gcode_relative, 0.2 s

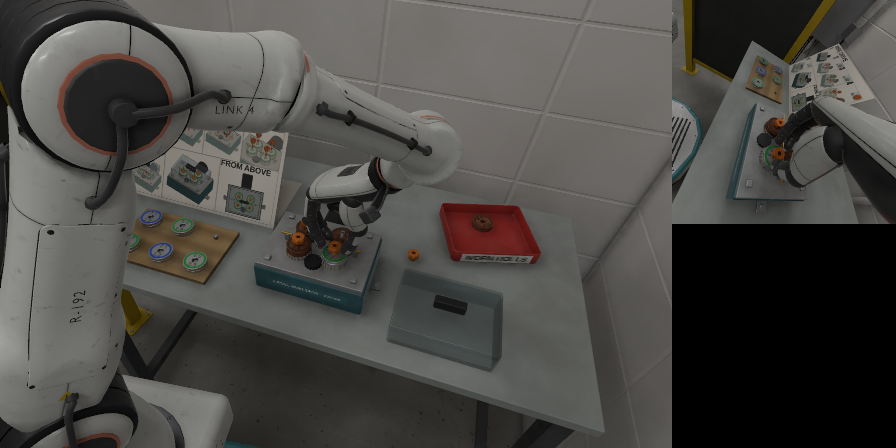R 481 -217 132, 2 -1 -100, 44 90 0, 29, tips 21 41 176, 33 91 178, 9 92 177, -14 57 93, -30 55 85. Base. Camera -70 -294 699, 72 10 -68, 18 -98 4

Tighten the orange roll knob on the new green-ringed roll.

G91 G1 X0.5 Y-0.2 Z-5.1 A0.1 B0.2 C13.8 S28.8
